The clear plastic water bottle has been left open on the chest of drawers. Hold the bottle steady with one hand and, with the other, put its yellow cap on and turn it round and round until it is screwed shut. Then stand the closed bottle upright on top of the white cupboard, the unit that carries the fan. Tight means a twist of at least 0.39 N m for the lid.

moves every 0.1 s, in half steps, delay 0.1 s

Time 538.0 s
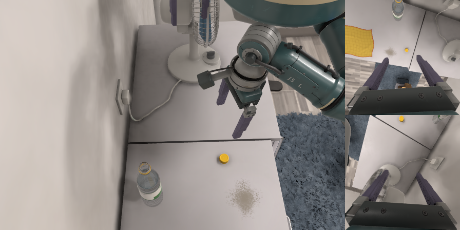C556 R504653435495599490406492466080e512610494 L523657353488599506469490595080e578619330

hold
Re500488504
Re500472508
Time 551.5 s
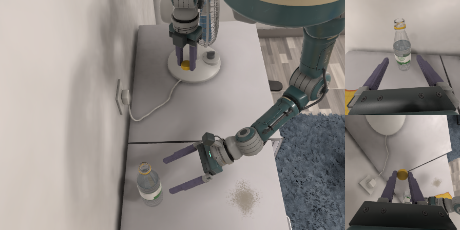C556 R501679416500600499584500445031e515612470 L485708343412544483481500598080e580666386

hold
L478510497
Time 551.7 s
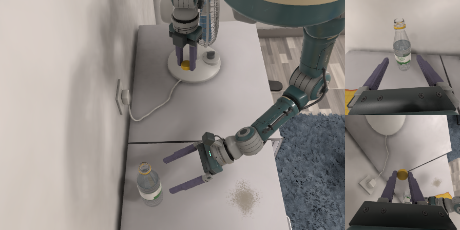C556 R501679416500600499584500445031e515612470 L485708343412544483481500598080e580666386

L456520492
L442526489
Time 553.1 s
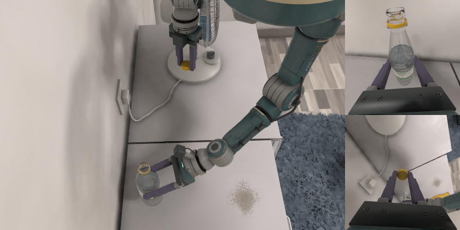C556 R501679416500600499584500445031e515612470 L468716340412544484482500598057e561665378

L517462553500534502500
L528478581500536502504
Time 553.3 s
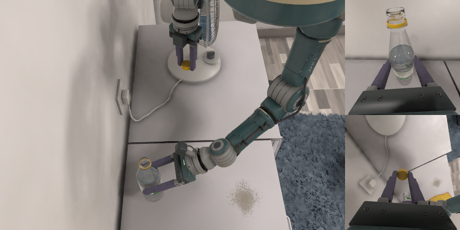C556 R502679416500600499584500445031e515612470 L469712343411544493492500600057e564665377

L537494600500538502500
L537498604500538500500
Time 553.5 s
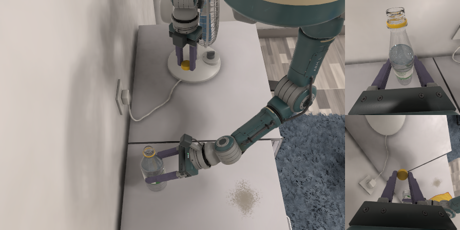C556 R502679416500600500584500445031e515612470 L473711355410544507508500600056e571666378

L537498604500538500504
L539500604500538502500
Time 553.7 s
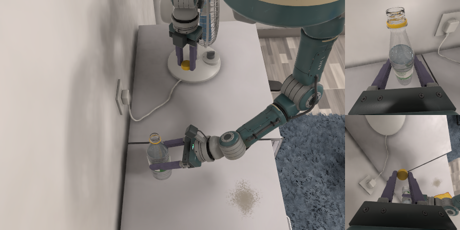C556 R501679416500600499584500445031e515612470 L476711362412544515517500599056e573666378

L541500604500538502500
L541502602500538502500
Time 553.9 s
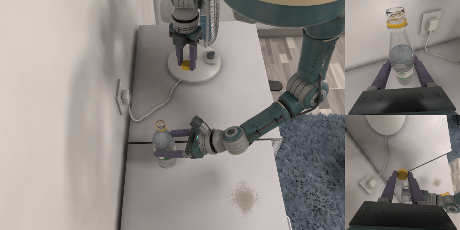C556 R501679416500600500584500445031e515612470 L480712372414544527530500596056e576666380

L539502602500538500500
L541500602500538500500
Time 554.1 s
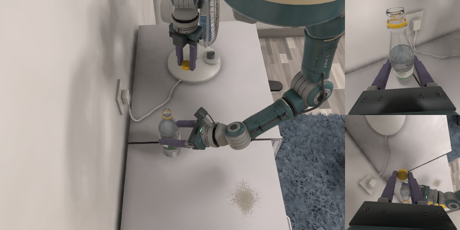C556 R501679416500600500584500445031e515612470 L485712385419544540544500590056e580665381

L541500602502538500500
L543502600502538500500
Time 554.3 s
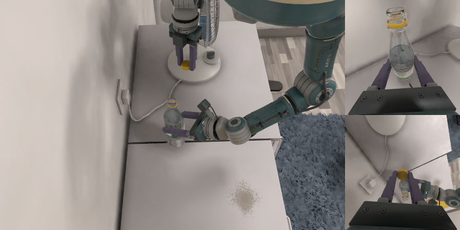C556 R501679416500600500584500445031e515612470 L488712393424544547553500585056e581665382

L541502600500538500500
L541500596500536500500
